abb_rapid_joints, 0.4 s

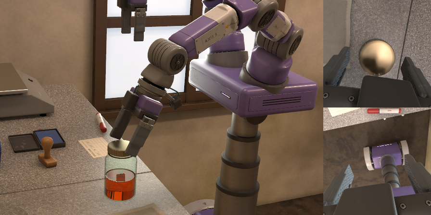R joints -33 40 -1 74 -16 77 38, 470 45 305, 0 0 -100, 0 -100 0, 94. L joints 31 49 11 59 -21 41 -18, 635 440 140, 44 0 -90, 0 -100 0, 94. Torso joints 298. Camera 1051 1518 650, -40 -85 -34, -91 41 6
T_ROB_R: MoveAbsJ [-33.4,40.3,-1.3,73.8,-16.4,77.4,37.6], vmax, fine, tool0;
T_ROB_R: g_MoveTo 94.0;
T_ROB_L: MoveAbsJ [30.7,49.5,11.3,59.4,-21.0,41.0,-18.4], vmax, fine, tool0;
T_ROB_L: g_MoveTo 93.9;
Set_torso [298.2];

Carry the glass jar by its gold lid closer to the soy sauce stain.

T_ROB_R: MoveAbsJ [-33.4,40.4,-1.3,73.8,-16.4,77.4,37.5], vmax, fine, tool0;
T_ROB_L: MoveAbsJ [33.2,38.1,14.8,69.3,-22.2,43.2,-16.6], vmax, fine, tool0;
